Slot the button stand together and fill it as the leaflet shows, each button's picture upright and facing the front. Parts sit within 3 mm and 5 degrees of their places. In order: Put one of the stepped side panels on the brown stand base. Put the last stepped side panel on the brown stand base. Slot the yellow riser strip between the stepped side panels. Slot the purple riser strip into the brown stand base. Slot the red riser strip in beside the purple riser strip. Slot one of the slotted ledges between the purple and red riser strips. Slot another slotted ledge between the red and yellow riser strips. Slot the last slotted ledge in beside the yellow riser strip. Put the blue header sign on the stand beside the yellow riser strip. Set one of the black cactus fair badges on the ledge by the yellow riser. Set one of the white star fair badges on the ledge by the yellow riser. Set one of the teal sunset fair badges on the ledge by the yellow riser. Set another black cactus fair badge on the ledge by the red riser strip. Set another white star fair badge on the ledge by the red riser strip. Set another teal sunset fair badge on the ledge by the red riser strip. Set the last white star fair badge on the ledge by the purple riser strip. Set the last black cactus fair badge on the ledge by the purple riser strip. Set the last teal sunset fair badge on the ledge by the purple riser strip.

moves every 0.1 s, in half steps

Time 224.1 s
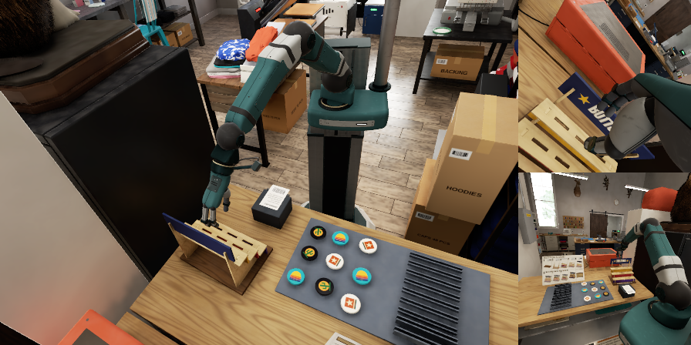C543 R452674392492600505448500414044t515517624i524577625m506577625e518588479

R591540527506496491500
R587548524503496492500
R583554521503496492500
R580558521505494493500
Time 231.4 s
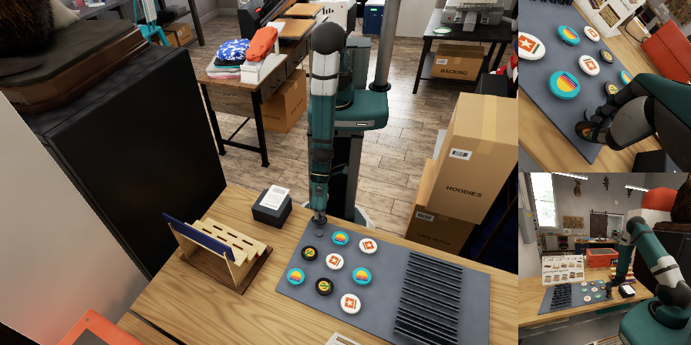C543 R527726425500600501469501405004t515533624i524550625m507553625e538587469

Ri499495498
Rt501507498i499496499
Rt500502499i500499499m500499500
Rt500498500i500501500m500501501
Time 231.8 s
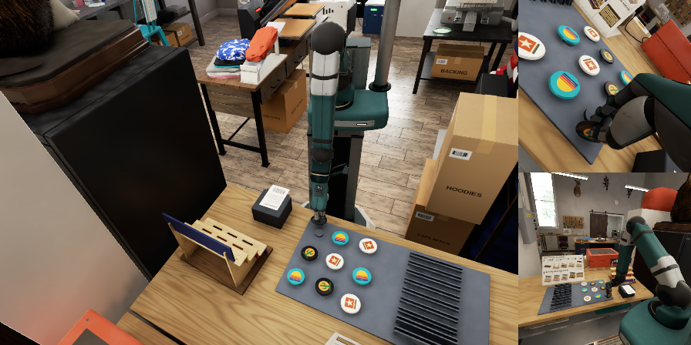C543 R527726425500600501469501405003t515534624i524550626m507553625e538587469

Rt500496500i500504500m500504500
Rt500496500i501506501m500504500
Ri500503500
Rt500501500i500507499m500504500
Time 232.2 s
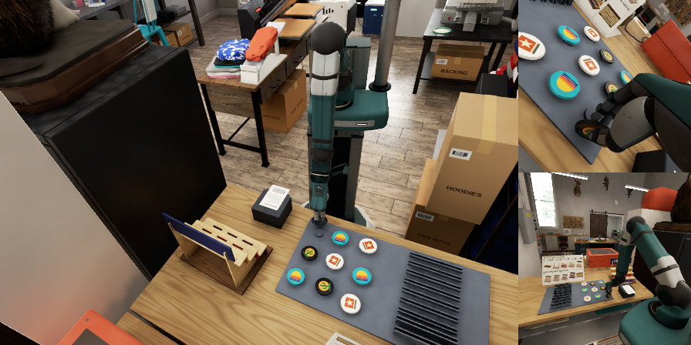C543 R527726425500600501469501405012t515529624i525555626m507557625e538587469

Rt500503500i499506499
Rm499503500
hold
hold
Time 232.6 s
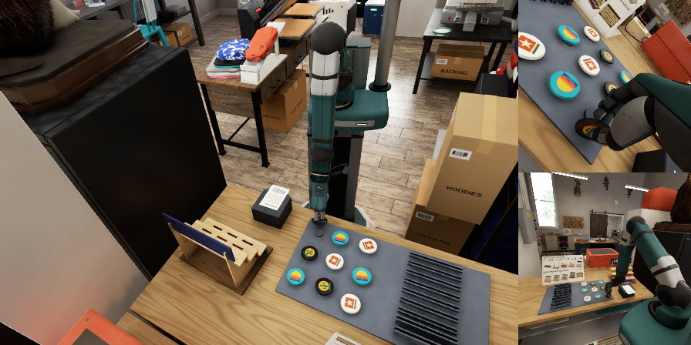C543 R527726425500600501469501405014t515532624i524561625m506561625e538587469

Rt500502500i500499500m500498500
Rt500504500i500497500m500496500
Rt500504500
Rt500504500i500496500m500496500
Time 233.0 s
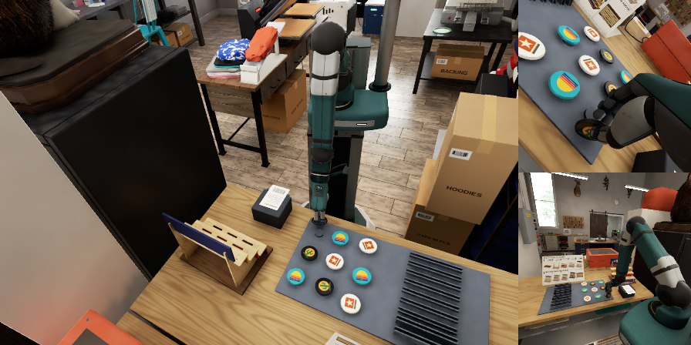C543 R527726425500600501469501405008t515535624i524558625m506558625e538587469

Rt500504500i500496500m500496500
Ri500496500m500496500
Rt500499500i500499500m501500500
Rt501504499m500499499
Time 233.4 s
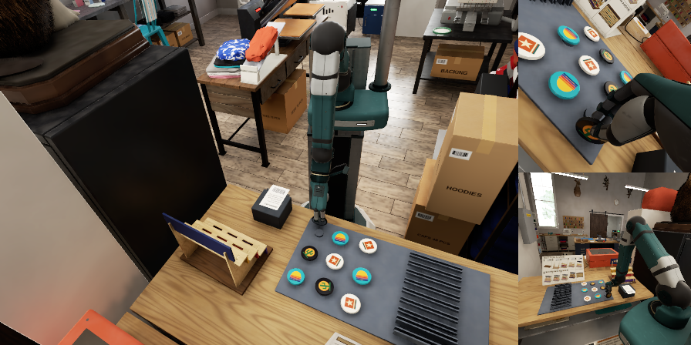C543 R527726425500600500469500405004t515536625i524556625m506555626e538587469

Rt501508497i499498499m500497498
Rt501511497i499497499m499496498
Ri499496498
Ri499495498m500495498
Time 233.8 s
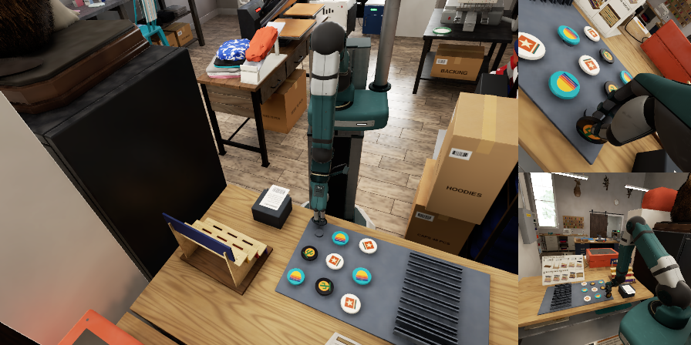C543 R527726425500600501469501405003t515538624i524556625m506555625e538587469

Rt501509497
hold
Rm499495498
hold
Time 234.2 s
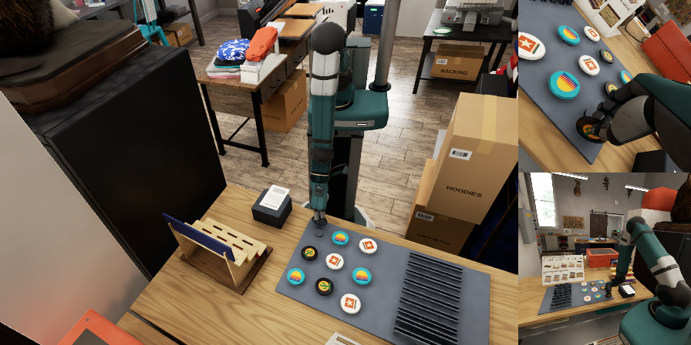C543 R527726425500600501469501405002t515538624i524556625m507555625e538587469

R502498502494500501500
R501498504487502504500t501508498i499496499
R501502504489500502500t501507498m500496498
R500504502496500501500
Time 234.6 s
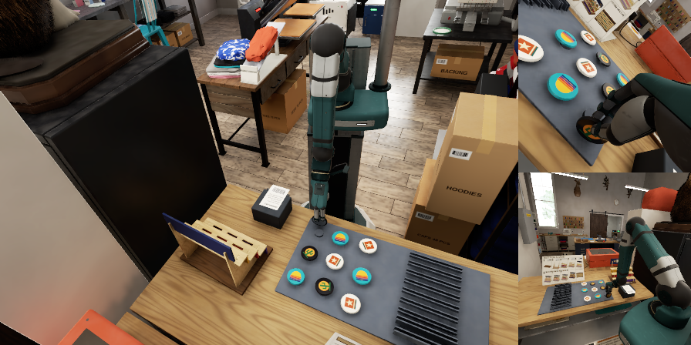C543 R527726425498600494469494405003t515538624i523556625m506555625e537588468

R500504502
hold
R495502503500502500500i500497499
R489502504t500507498
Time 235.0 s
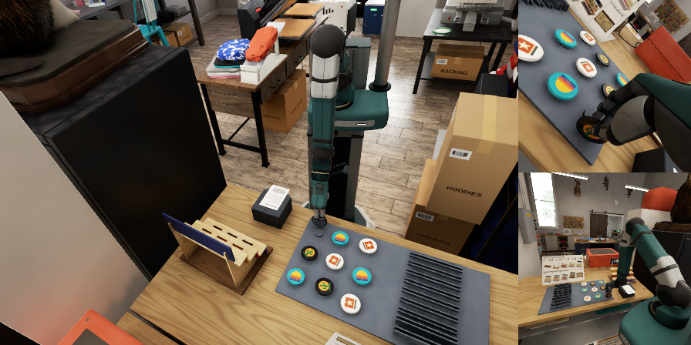C543 R527726425498600494468493405002t515538624i523556625m506555625e537588468

R485502505500504500500
R485504505500504500500
R489504504
hold
